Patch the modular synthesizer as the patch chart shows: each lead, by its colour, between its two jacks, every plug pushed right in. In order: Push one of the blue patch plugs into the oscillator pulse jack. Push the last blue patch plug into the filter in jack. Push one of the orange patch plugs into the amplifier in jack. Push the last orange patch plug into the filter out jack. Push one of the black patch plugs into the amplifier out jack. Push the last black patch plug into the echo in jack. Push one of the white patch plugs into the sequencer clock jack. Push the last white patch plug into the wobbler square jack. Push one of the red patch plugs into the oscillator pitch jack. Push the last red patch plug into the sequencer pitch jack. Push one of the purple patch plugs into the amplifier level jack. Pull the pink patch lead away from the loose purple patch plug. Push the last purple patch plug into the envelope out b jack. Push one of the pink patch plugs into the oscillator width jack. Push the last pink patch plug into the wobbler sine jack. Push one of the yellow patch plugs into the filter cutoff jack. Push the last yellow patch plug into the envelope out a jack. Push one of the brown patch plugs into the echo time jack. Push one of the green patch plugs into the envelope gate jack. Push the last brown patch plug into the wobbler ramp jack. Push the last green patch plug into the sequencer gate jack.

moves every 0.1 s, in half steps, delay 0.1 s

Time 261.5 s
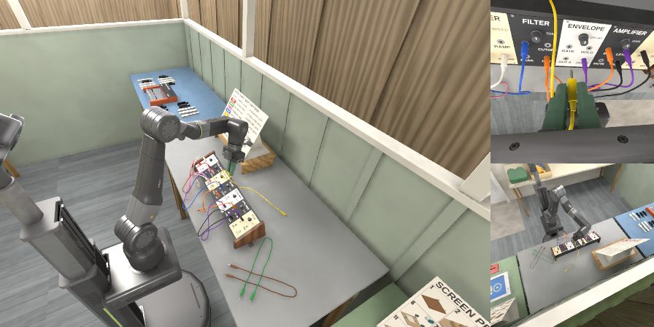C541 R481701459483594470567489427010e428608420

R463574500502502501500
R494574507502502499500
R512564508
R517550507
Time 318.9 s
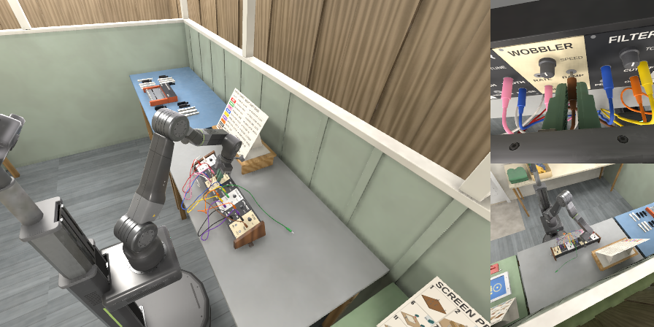C541 R466729479466593489540504409010e434617434

R504512501
R504516501501500498500
R506516502
hold
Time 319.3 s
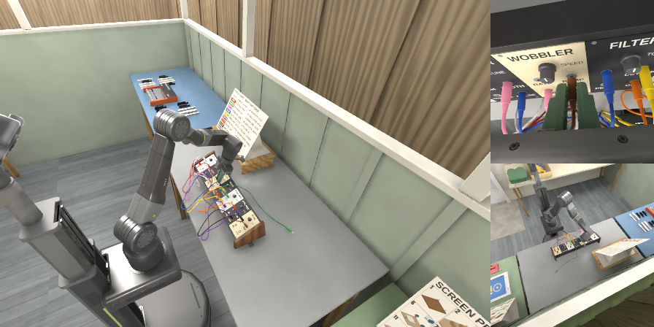C541 R467731479466593489540504409010e435618435

hold
R501502498
R499498498501500498510
R499496498501500498508
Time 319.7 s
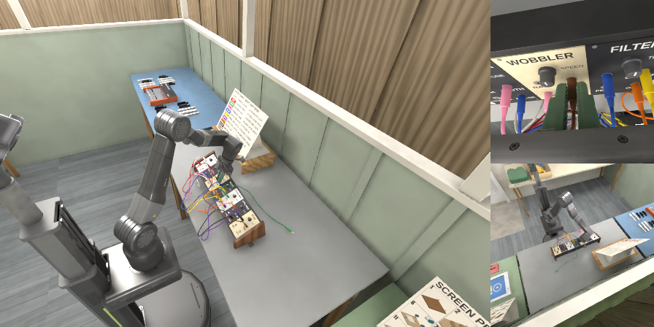C541 R467731479466593489540504409010e435618435

hold
hold
R499496498
R502484499
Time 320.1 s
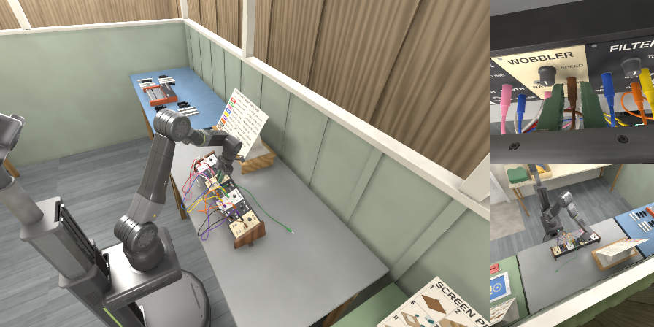C541 R467731479467594489540504409018e435618435

R508468500
R514450502
R514434502
R507414498
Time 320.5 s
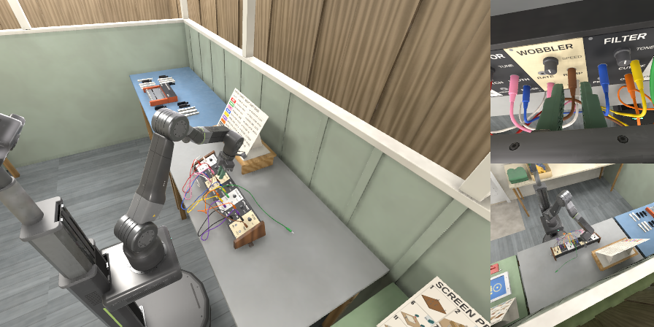C541 R469723480467594489541504409018e434616432

R503402488499502498509
R522404475493512488500
R550416462488524478500
R578446451483536470500
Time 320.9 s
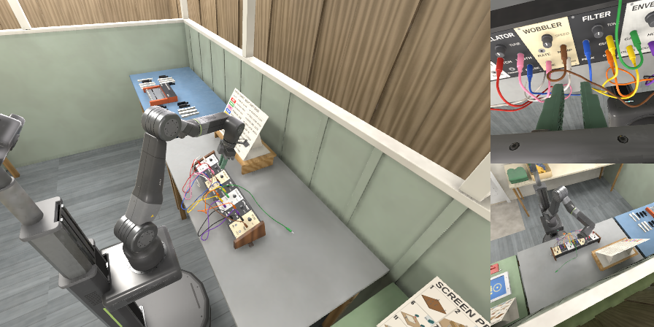C541 R473702476472595488535498406018e429610425

R596474446479542463500
R603504444478544461500
R603526446480544459500
R599540445480544459500
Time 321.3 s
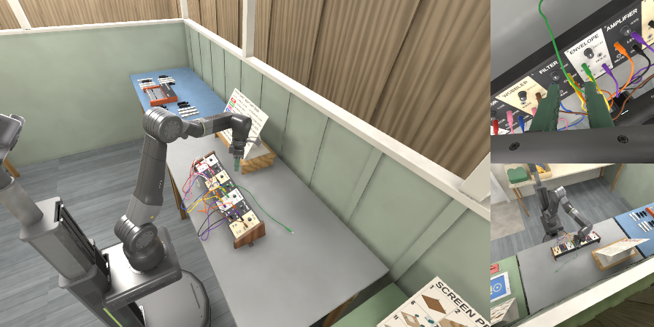C541 R495699465493598479500479402027e431609421

R595548444480544461500
R590552444482542462500
R589554442484538460500
R585556441487536459500
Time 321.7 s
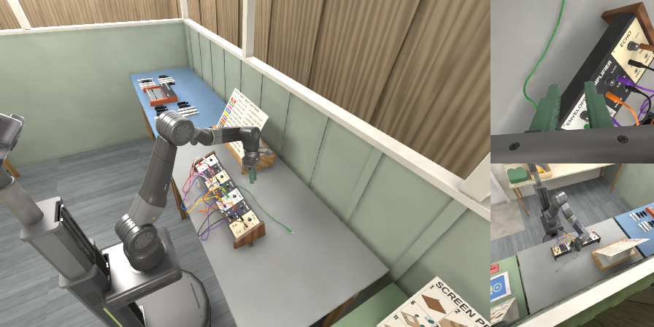C541 R515709453512593464462471412027e440614424

R583558440489536459500
R581560440491534460500
R581560440491530460500
R576560443494526461500
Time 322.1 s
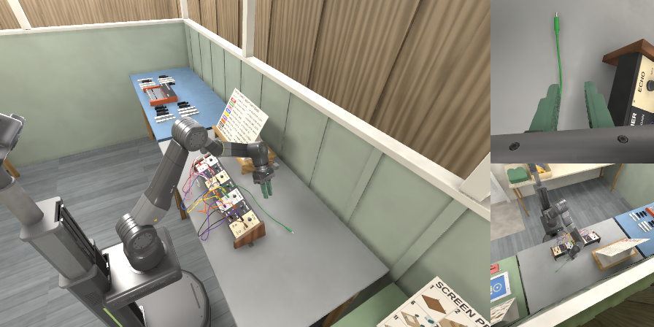C541 R534721440527583452433480429027e451622428

R570560445498522464500
R558558450497516472500
R545556457500512479500
R533552466500506485500
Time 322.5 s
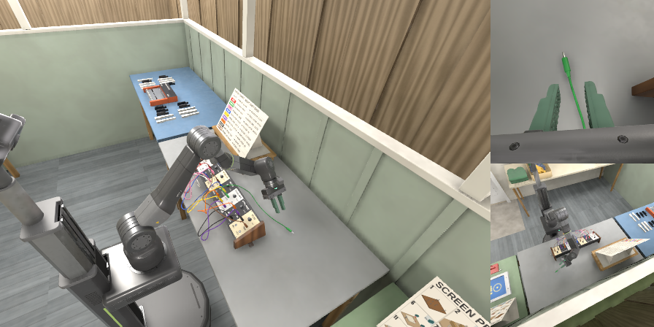C541 R548734429537574444420496441027e463631428

R522544473500502492500
R513536483
R506526487
R502514492
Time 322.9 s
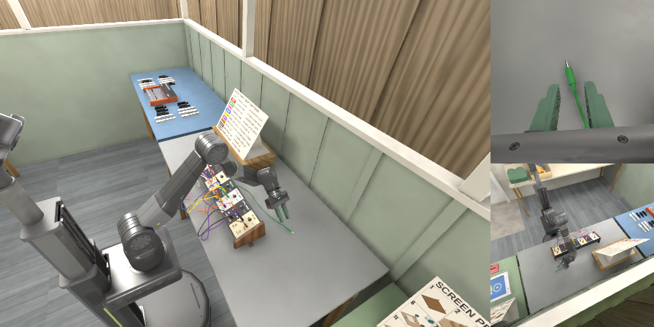C541 R553743424540573444418500443027e469638428

hold
hold
hold
R504506493
R510516486
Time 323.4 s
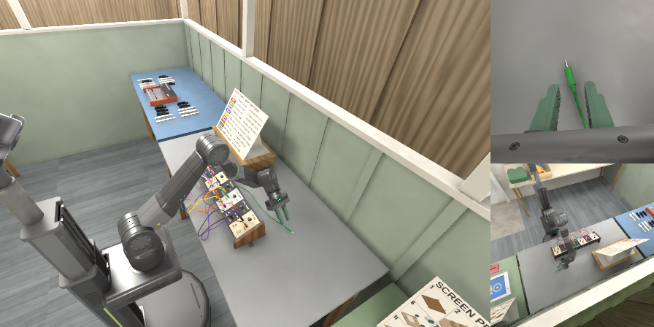C541 R554744423540573444418500442027e471639428

R513522483
R511522482
R511520482
R509518484
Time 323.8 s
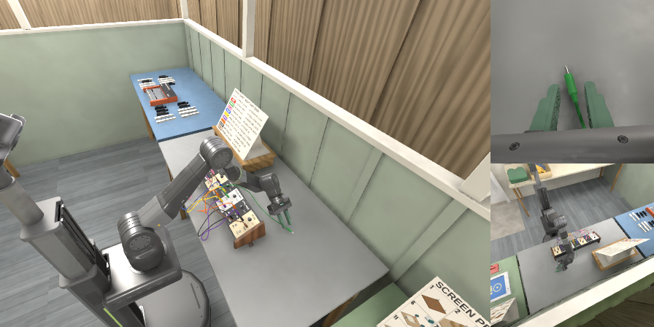C541 R556749420540573444418500442027e474642427

R505512489
R504506493
R501502496
R501500498500500500473
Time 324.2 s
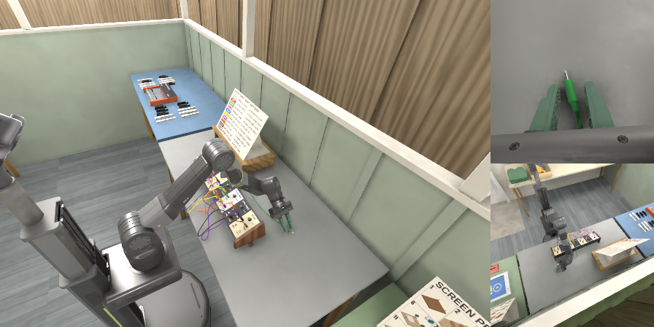C541 R558752418540573444418500442027e476644426

R499500498
hold
hold
hold
hold
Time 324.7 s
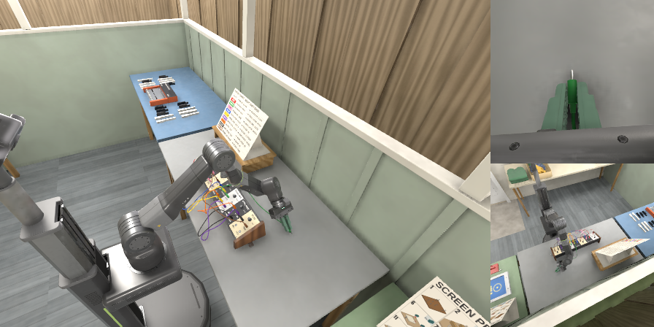C541 R558752418540573444418500442010e476644426

hold
hold
hold
hold
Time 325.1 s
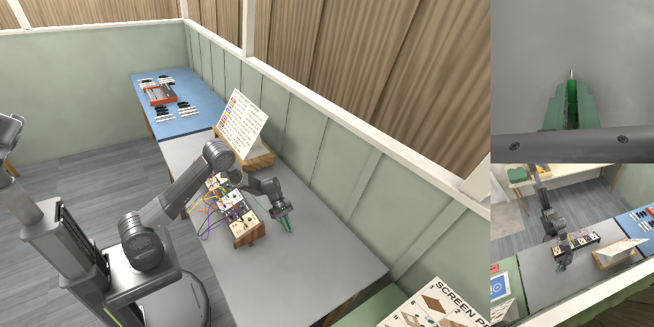C541 R558752418540573444418500442010e476644426

R498482499
R498464499
R495446503
R492432506499500502500
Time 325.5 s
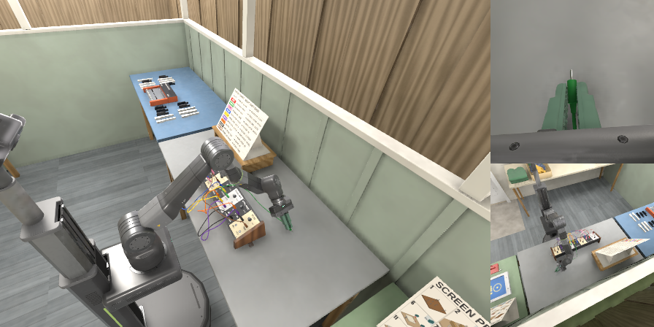C541 R558747418540573444418500442010e475642425

R487412509501498504500
R480398511503498505500
R475388514503498505500
R470384517502496507500
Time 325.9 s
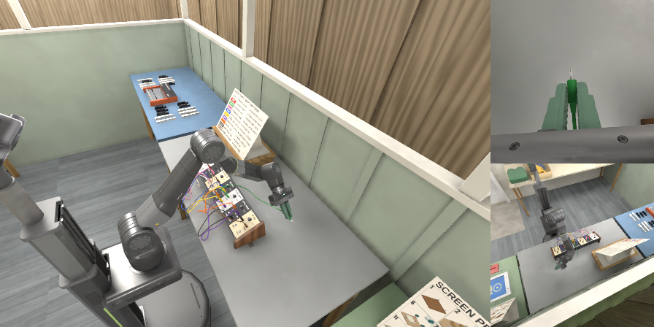C541 R555727420538574445419499441010e467631422

R466384517504496507500
R464384519507494506500
R459386522507492506500
R454390522506492508500
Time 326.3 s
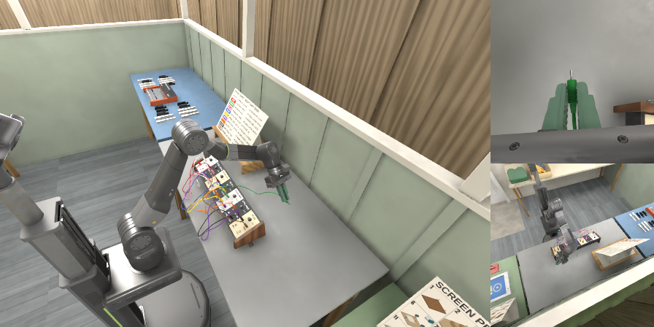C541 R546699425537579451423497437010e450615416

R448392523506492508500
R443394524509490507500
R437398526510488507500
R432402527510488509500
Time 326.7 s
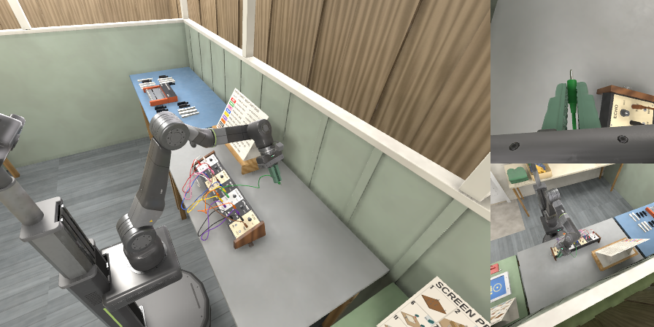C541 R536678430537583458427497431010e439608411

R426408527509486511500
R420412527509486511500
R413416527511484512500
R409422528511482513500
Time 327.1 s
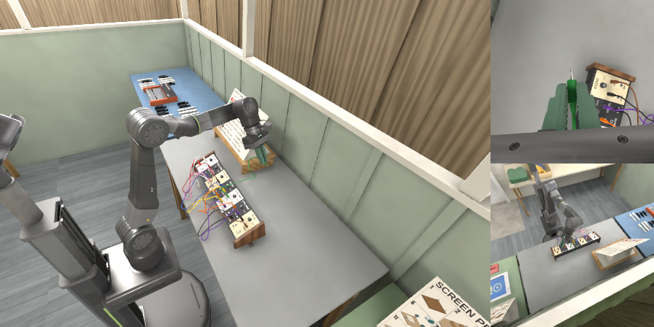C541 R519658436534588468435498424010e425602404

R403432529512480516500
R396440529512478516500
R390450529511476520500
R383460531510476524500
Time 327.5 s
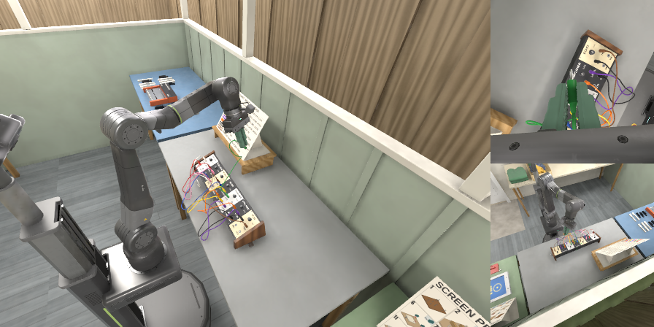C541 R494642444527595483451498413010e410597394

R381472533509474526500
R377484532506472529500
R376502534503470532500
R378516536503468534500
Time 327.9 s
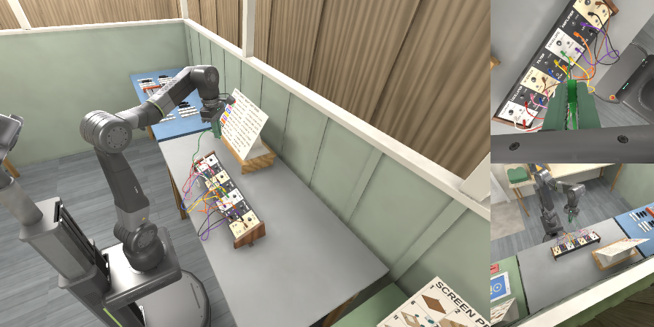C541 R471638450513599491469495405010e404596388

R381532537498468535500
R384544536496468536500
R392556538494470538500
R401566541492470537500
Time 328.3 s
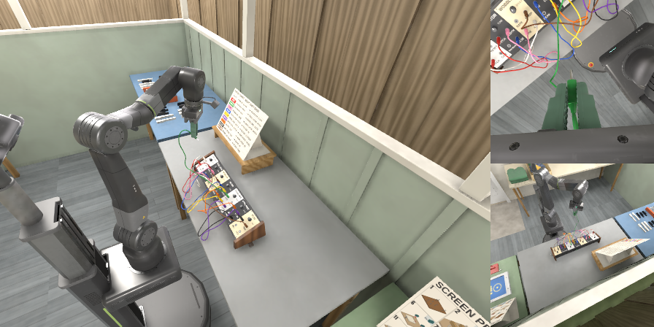C541 R445646458490599490495489401010e401596386

R413576544490472535500
R422586547489474530500
R434592550492478527500
R447596554495480526500
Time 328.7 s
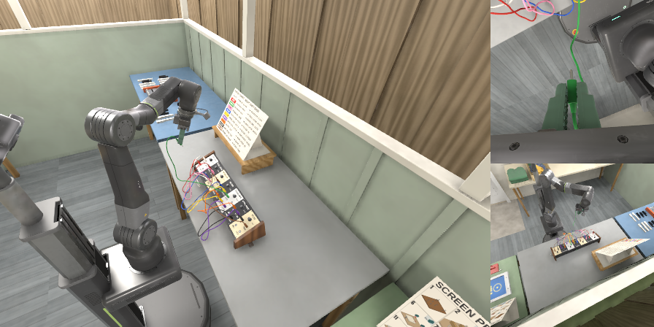C541 R427663468470593478519483403010e403597396

R465600559498482522500
R478604562500484516500
R494602565505486512500
R510598569508486508500
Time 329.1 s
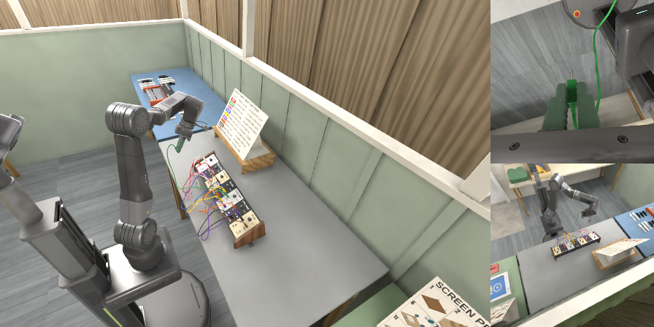C541 R420687483459587471537487408010e408603420

R526594572511488505500
R538590573514488502500
R547582569516490500500
R551576562515492498500
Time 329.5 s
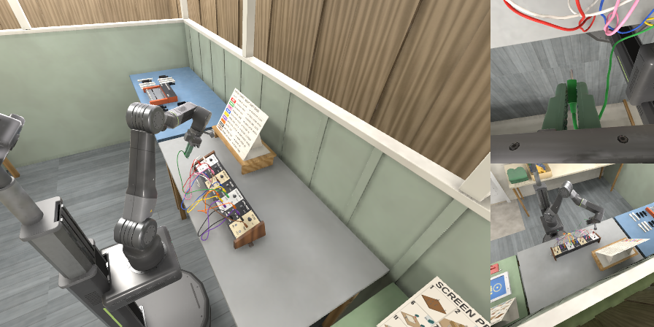C541 R425705497459588474545495411010e413611434

R547572547511496497500
R537568529507498498500
R527560514
R519552505
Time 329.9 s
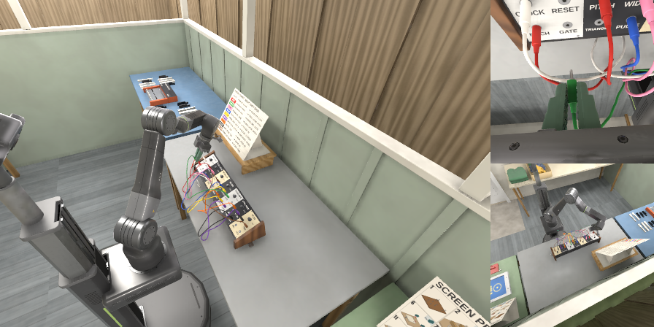C541 R434720507460589479548500412010e419621446

R513538504
R511526505
R506512502
R502502499
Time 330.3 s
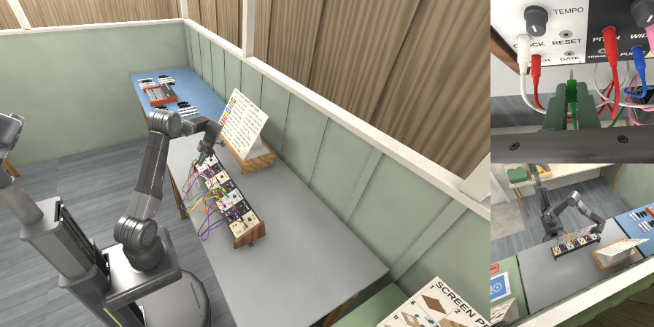C541 R438728508461589479548500412010e422626451

hold
R499498498
hold
R500502500
R502506501
R502510501
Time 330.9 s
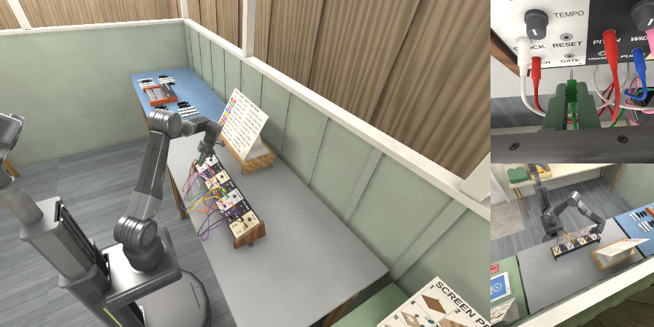C541 R438728508461590479548500412010e422626451

R502510501
R502508499
R502508499
R502508499
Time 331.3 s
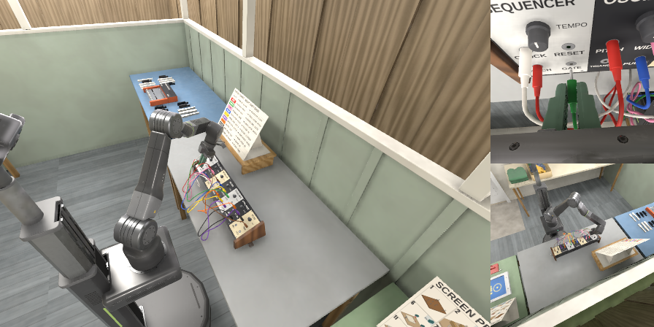C541 R438731509461590479548500412010e423628453

R502508501
R504508501
R504510499
R502512499
